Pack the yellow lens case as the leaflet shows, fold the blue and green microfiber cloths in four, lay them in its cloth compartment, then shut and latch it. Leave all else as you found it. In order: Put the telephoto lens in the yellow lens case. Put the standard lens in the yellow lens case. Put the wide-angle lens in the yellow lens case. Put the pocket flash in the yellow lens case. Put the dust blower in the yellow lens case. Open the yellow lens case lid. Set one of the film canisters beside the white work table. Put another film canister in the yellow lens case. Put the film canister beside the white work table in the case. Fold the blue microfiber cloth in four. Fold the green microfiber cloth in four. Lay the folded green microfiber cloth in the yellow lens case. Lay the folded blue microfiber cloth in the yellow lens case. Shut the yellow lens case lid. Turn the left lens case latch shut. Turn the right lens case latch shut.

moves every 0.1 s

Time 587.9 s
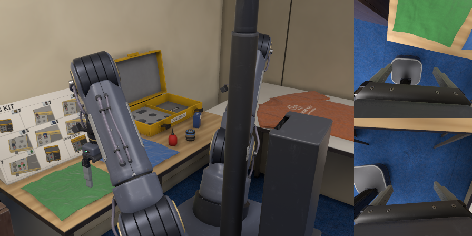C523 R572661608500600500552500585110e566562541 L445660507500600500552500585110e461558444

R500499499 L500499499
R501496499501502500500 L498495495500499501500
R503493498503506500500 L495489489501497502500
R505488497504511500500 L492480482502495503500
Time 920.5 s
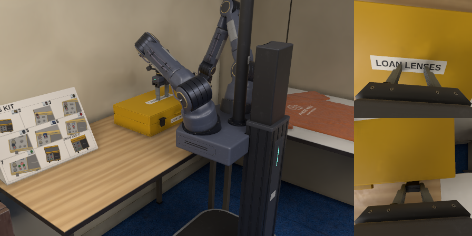C523 R534683726482597515563500578036e572553723 L486670724500600500563500578059e473583651

R495497503
hold
hold
hold
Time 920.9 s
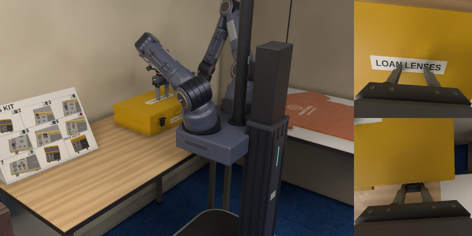C523 R533682727481597515563500578036e572553722 L486670724500600500563500578059e473583651

R498499501499500499494
R498499502498500497500
R498499503497501496500
R497499503497501496500e495499497
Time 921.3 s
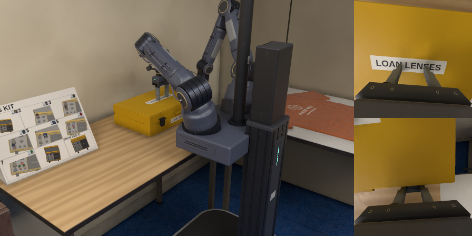C523 R532682727486598511563500578036e569552721 L486670724500600500563500578059e473583651

R497499503496500495500
R496499503496500495500
R496499503496500495500
R496499503497500496500
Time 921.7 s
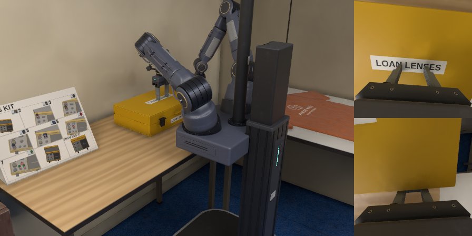C523 R532682727495600504563500578036e571554724 L486670724500600500563500578059e473583651

R495499504497500496500
R495499504497500497500
R494499504498500498500
R494499504499500499500
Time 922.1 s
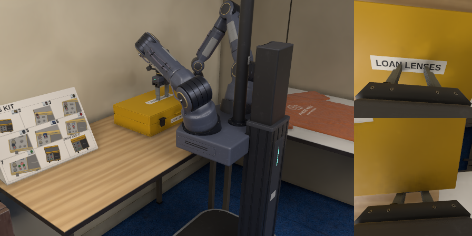C523 R532682727500600500563500578036e572556726 L486670724500600500563500578059e473583651

hold
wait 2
R495499503500500501490
R497499502
R498499501
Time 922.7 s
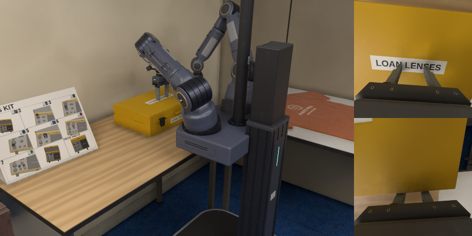C523 R532682727501600499563500578036e572556726 L486670724500600500563500578059e473583651

R499499500500500501512
hold
R499500500
hold
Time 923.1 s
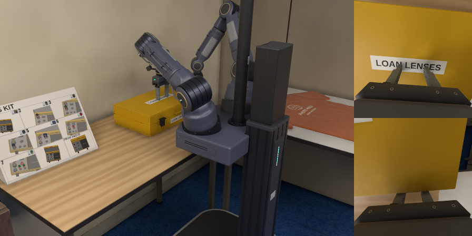C523 R532682727500600500563500578043e572556726 L486670724500600500563500578059e473583651

hold
R501500499500501500500
R501499499500500500508
hold
